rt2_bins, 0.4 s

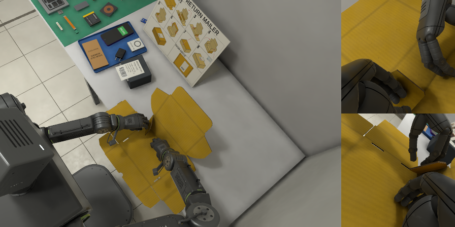R 428 -45 764, -4 1 -100, 17 98 0, 51, tips 13 8 104, 18 71 105, 4 72 104, -10 73 102, -23 75 92. L 438 74 797, 39 -18 -90, -83 37 -43, 12, tips 13 -27 104, 17 -51 105, 3 -51 106, -10 -52 102, -23 -54 92. Base. Camera 213 -224 1934, 30 23 -93, 79 -60 11

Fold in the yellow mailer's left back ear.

0 128 128 128 128 128 128 91 128 128 128 128 128 128 128 128 128 128 128 128 128 128 128 139 117 121 128 127 148 216 128 128 128 129 128 128 128 128 128 128 128 128 128 128 128 128 128 128
